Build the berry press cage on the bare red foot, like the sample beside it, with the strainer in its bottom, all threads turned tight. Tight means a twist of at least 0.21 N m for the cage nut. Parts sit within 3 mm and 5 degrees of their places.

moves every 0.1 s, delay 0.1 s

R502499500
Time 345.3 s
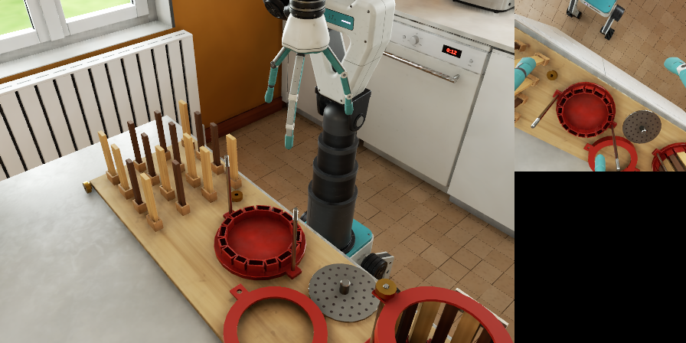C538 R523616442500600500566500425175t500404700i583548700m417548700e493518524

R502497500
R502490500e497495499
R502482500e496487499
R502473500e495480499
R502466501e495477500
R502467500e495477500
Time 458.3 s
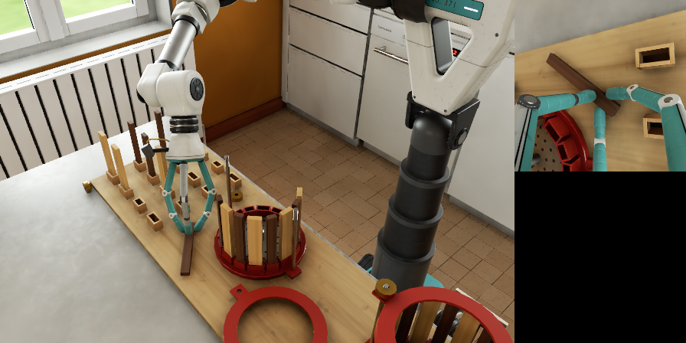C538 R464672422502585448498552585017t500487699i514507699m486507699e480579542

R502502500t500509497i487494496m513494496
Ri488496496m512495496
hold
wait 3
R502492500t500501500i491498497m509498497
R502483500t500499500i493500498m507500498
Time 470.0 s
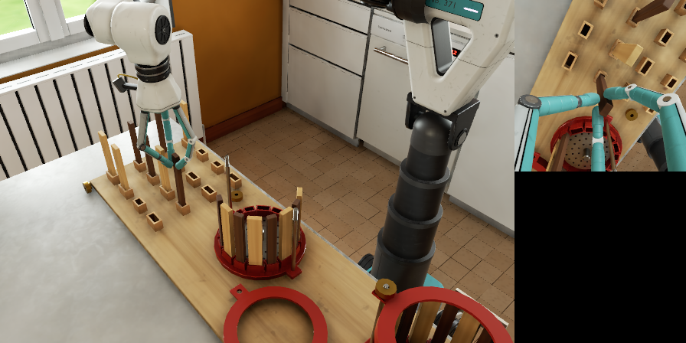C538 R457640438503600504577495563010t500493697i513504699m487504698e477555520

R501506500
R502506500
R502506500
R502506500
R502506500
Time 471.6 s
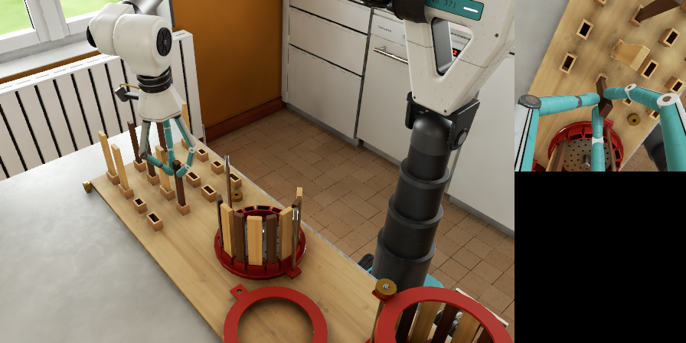C538 R457645438503600504577495563010t500493697i513504698m487503698e477556520

Rt500492502i500504500m501504500
Rt500486503i505507501m495507501
Rt500487502i506507501m493507501
Ri506505501m493505501
Ri503502500m497502500
Ri501500500m500501500
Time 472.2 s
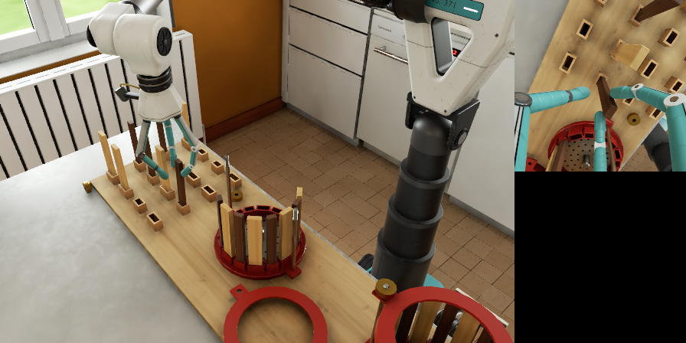C538 R457645438503600504577495563034t500477700i520512699m479511699e477556520

hold
hold
hold
R502497500
R502496500
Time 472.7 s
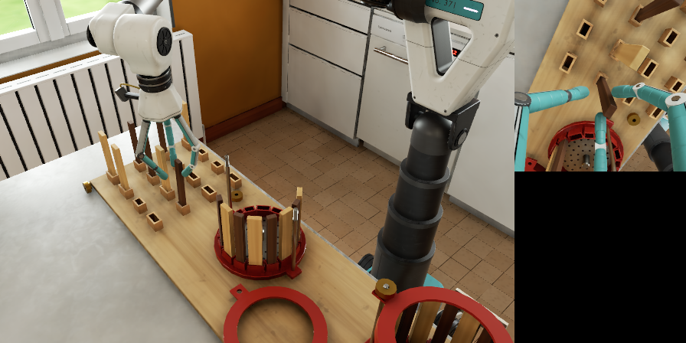C538 R457645438503600504577495563034t500477700i520512699m480512699e477556520

R502488500
R502478500t500501500
R505475503496500504500t500502499i498499499m502499499
R509479507491500510500t500507498i492496498m507495498
R510486509490500511500t500501500i498499500m502499500
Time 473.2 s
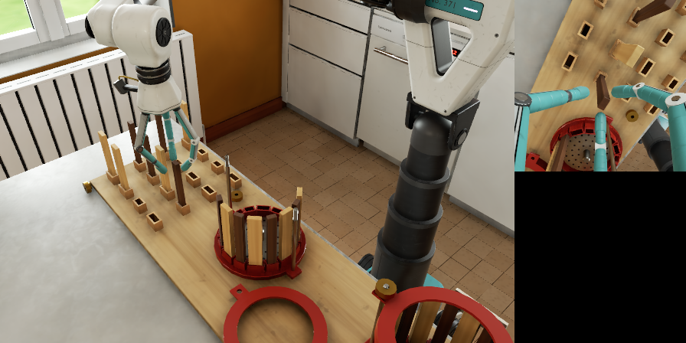C538 R457640438502600503577496563033t500478699i520512699m480512699e477554521

Rt500502500i498499500m502499500
Rt500498501i503501501m497501501
R502499499i502501501m498501501
hold
hold
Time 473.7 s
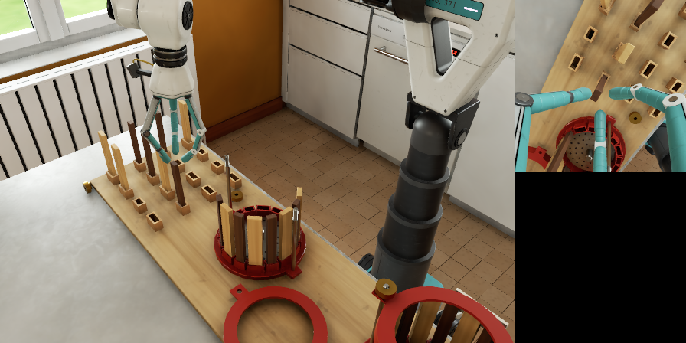C538 R458637439493600494577509563028t500480699i518510699m482510699e479552530

hold
hold
hold
hold
hold
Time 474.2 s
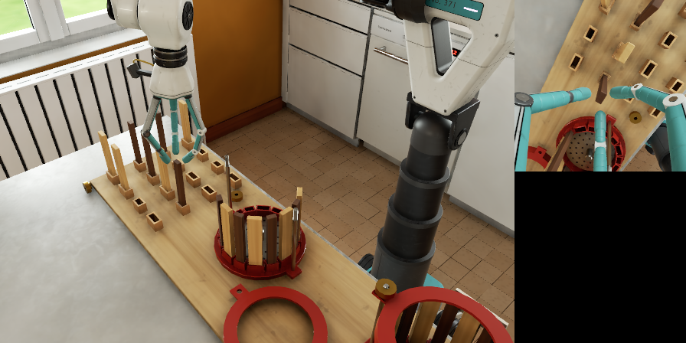C538 R459637439493600495577509563029t500480699i518510700m482511699e479552530

hold
R501500500
R500505499
R500511498499499501500
R502515500
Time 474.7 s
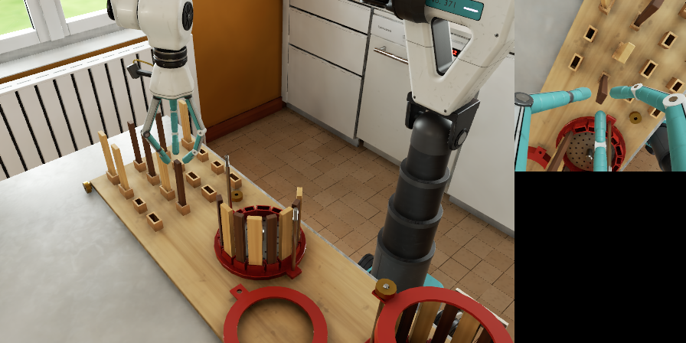C538 R458637439493600495577509563029t500480699i518511700m482511699e479552530

R505515503t500502500i498499500m502499500
R510511507t500504500i496497500m504498500
R513506509t500504500i496497500m504498500
R511502508t500504500i496498500m504498500
R507500505t500504500i495498500m504498500
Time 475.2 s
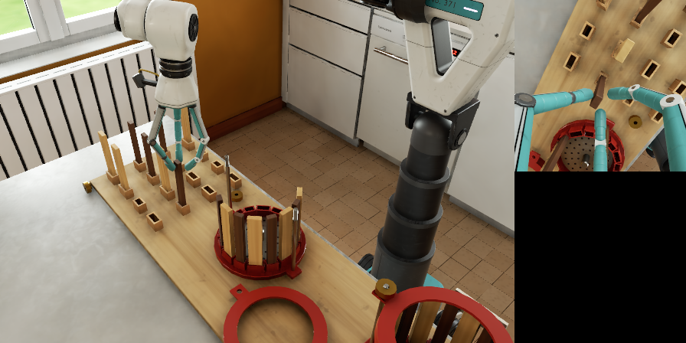C538 R460643441492599494576510564021t500483699i515508700m485509699e479555532

Rt500504500i496498500m504497500
Rt500499500i496497500m504497500
Rt500499500i497498500m504497500
Rt500509497i491495496m508495496
Rt500522492i478488489m521488489
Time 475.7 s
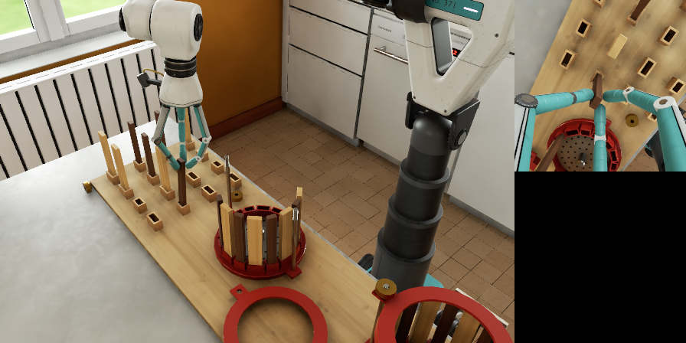C538 R462643442492599494576510564012t500483700i509505700m491505699e479555533

Rt500532486i468481481m531482481
R502498499m529482483
R502496499t500530487i470481482m529482483
R503485500
R504471501i471481482e503489504
